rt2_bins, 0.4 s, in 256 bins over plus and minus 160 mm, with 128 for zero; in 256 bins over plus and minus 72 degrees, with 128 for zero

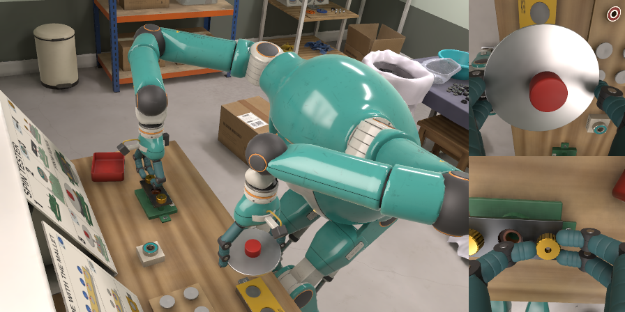R 484 -109 44, 1 0 -100, 11 -99 0, 18, tips 0 -18 130, 12 17 131, -12 17 131. L 414 273 128, 0 0 -100, 100 0 0, 93, tips 0 58 146, 12 -53 147, -12 -51 147. Base. Camera 804 803 797, -43 -70 -56, -88 46 10

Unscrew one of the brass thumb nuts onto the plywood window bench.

0 128 128 128 128 129 210 251 128 130 126 128 126 127 128 125 127 128 128 128 128 128 128 97 128 128 128 128 128 128 128 128 128 128 128 128
